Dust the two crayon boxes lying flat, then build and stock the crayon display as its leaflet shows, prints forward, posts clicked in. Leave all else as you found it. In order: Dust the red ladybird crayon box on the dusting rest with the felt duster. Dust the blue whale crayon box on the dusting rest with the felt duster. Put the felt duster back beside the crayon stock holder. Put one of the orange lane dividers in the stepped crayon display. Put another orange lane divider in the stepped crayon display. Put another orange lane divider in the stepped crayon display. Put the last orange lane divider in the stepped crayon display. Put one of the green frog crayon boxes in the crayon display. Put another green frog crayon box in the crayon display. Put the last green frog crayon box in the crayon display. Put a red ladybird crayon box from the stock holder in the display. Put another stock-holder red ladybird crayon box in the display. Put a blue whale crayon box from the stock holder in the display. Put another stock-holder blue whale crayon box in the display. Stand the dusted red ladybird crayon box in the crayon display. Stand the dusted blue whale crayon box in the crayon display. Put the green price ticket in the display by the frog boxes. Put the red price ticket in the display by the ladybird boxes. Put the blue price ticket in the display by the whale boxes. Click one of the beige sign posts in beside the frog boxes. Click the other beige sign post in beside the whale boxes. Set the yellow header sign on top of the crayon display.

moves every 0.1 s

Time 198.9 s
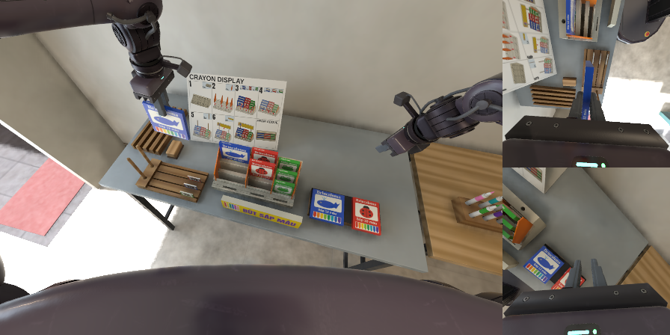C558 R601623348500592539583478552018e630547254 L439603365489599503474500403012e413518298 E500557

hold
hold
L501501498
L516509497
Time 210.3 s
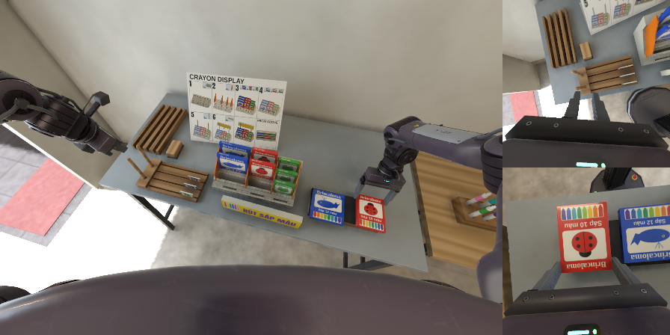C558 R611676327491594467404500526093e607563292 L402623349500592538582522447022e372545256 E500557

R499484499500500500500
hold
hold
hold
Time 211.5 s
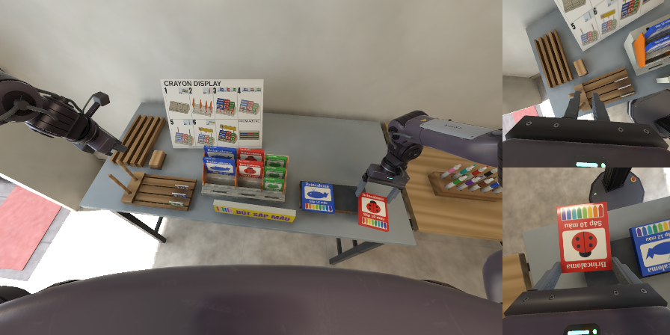C558 R611672328491594467404500526093e608561293 L402623349500592539582522447022e373545252 E500557

B502521449
B501515463
B501508480
hold
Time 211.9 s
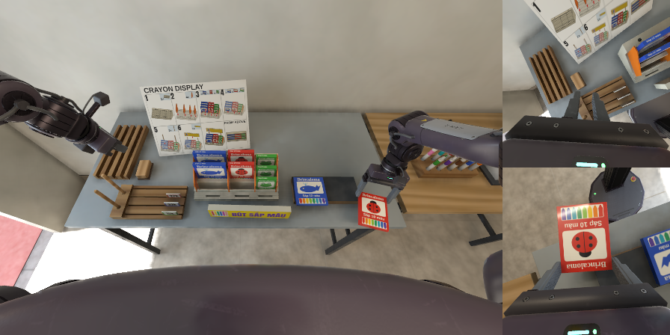C558 R611672327491594467404500526093e610561291 L402623349500592539582522447022e373545255 E500557

hold
hold
hold
hold
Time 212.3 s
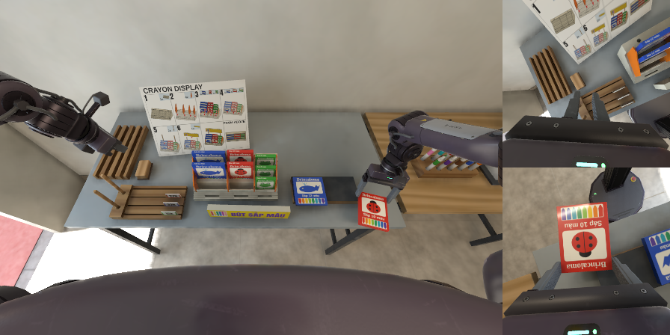C558 R611672327491594467404500526093e609561291 L402623349500592539582522447022e372545255 E500557

R496498499501500500500
R481493501507499499500e515496486
R465487504513499499500
R453481507519499499500
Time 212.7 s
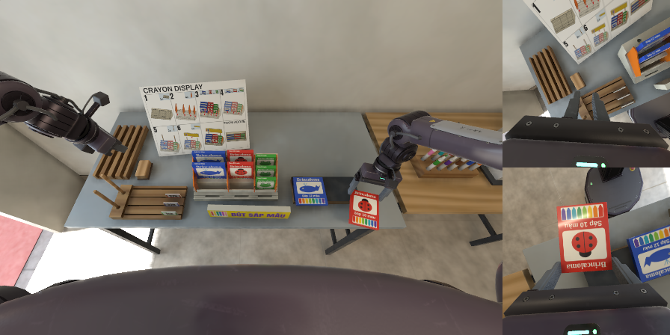C558 R600668329493598481403498525093e615558284 L402623349500592539582522447022e372545255 E500557

R445477508522499499500
R441475509523498499500
R439476509522498499500
R440476510522498499500
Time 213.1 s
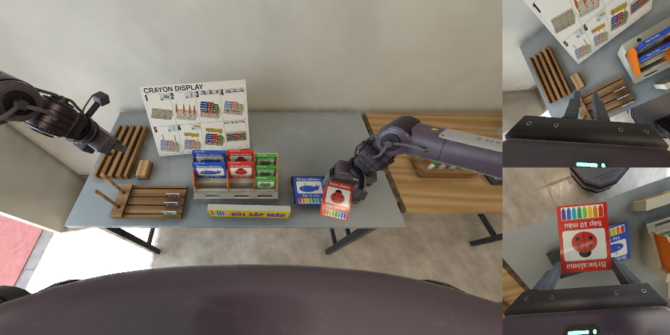C558 R575658334496599515403493521093e623555275 L402623350500592539582522447022e372545256 E500557

R440476509523498498500e495499509
R441475508523498498500e489501517
R441474508523498498500e484504525
R441474508523498499500e474505531
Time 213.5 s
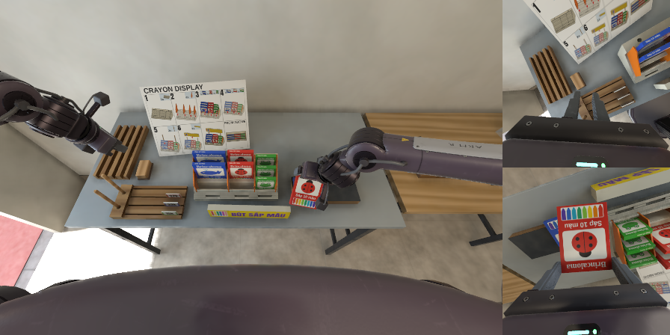C558 R548647338498587549402489515093e618556281 L402623350500592539582522447022e372545256 E500557

R442474508523498498500e467509537
R442474508523498498500e458514539
R441475508523498499500
R441474508523498499500
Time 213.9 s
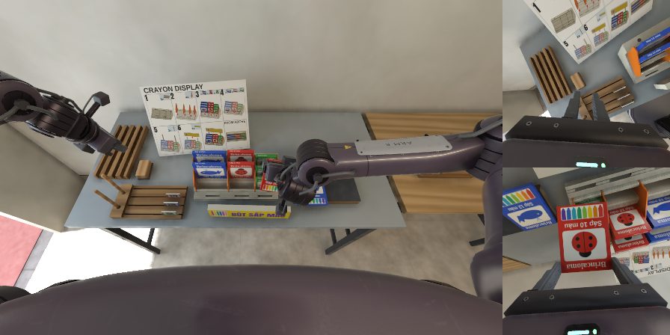C558 R522636342498565576401488508093e601562297 L402623349500592539582522447022e373545255 E500557

R441475507523498499500
R445479505522499500500
R453485503519499501500
R467498501514499500500
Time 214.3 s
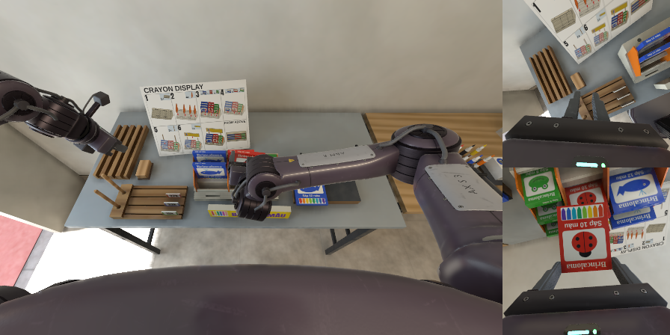C558 R501628345497542591401486503093e578574305 L403623349500592539582522447022e373545255 E500557

R481511501509499500500
R492518501504499500500
R499518501
R502512499
